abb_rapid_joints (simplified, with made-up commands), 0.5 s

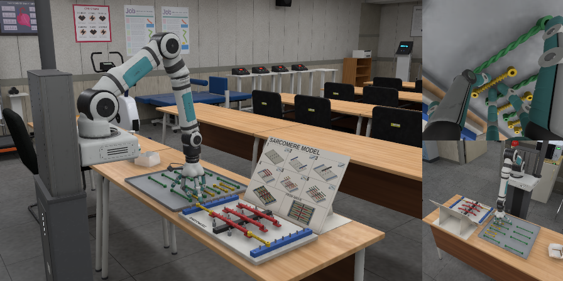R joints -9 49 119 -1 11 5, 469 66 740, 0 0 -100, 100 8 0, 20, tips 0 -18 146, 112 -36 129, 10 15 147, -11 15 147, -113 -36 129. Torso joints 712. Base. Camera -332 -1441 1404, 50 83 -24, 86 -51 -1
MoveAbsJ [-9.2,49.2,119.3,-1.0,11.3,5.5], v10, fine, tool0;
g_MoveTo 20.4;
Set_thumb [0.0,-18.1,146.4];
Set_index [112.4,-36.5,129.2];
Set_middle [10.3,14.8,146.9];
Set_ring [-10.9,14.9,146.8];
Set_little [-112.8,-36.4,129.3];
Set_torso [712.0];
Set_base [0.0,0.0,0.0];

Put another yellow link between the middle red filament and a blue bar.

g_MoveTo 0.0;
Set_thumb [0.0,-7.4,142.6];
Set_index [111.5,-36.1,130.1];
Set_middle [4.0,5.2,143.2];
Set_ring [-4.5,6.1,143.0];
Set_little [-111.9,-36.2,129.2];
Set_base [-0.1,-0.1,0.0];
